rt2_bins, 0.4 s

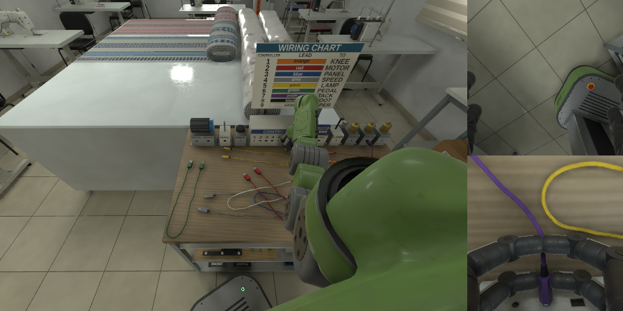R 484 -599 29, -4 2 -100, 51 86 0, 0, tips 19 -6 129, 18 3 129, -18 10 128, -18 -12 129. L 298 499 26, 0 0 -100, 38 -93 0, 126, tips 18 74 147, 18 -74 147, -18 -74 147, -18 74 147. Base. Head -30 50. Camera 98 -39 703, 56 -32 -76, -50 -87 0

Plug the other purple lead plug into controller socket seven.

0 134 125 128 129 129 128 255 128 128 128 128 128 128 128 128 128 128 128 128 128 128 128 128 128 128 0 128 128 128 128 128 128 128 128 128 128 128 128 128 128 128 128 128
